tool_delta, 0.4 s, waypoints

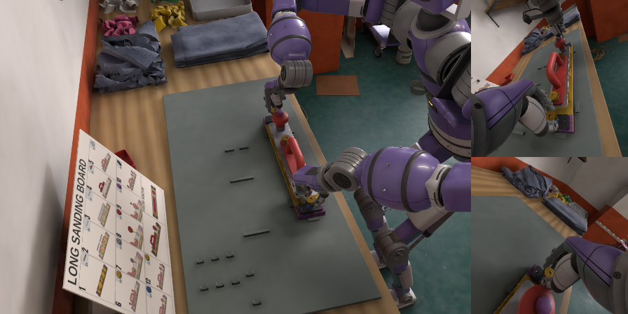R 64 852 1072, 0 100 0, -36 0 93, 17, tips 16 32 124, 24 62 126, 6 65 125, -10 43 56. L 132 852 714, 0 100 0, 66 1 -75, 17, tips 16 -30 124, 23 -62 125, 5 -62 125, -10 -43 56. Base. Camera 915, -5 70 72, 100 7 0

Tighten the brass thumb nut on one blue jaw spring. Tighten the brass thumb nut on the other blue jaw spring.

R498500500500500499486t500518494i498491497m500491496r500499500 L500500500500500500485t497486496i499505499m500507497r500501500 B500500500
